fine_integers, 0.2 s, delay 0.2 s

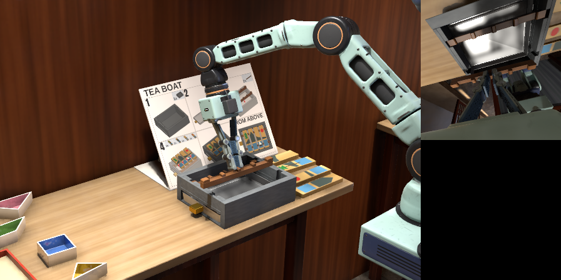R 515 160 141, -40 2 -92, -6 -100 0, 9. Base. Camera -684 1330 943, 68 -61 -40, -67 -75 1
51546,16045,14085,-30648,942,6357,938,0,0,0

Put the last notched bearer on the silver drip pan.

51528,16060,14119,-30655,942,6356,0,-254,-3050,-1
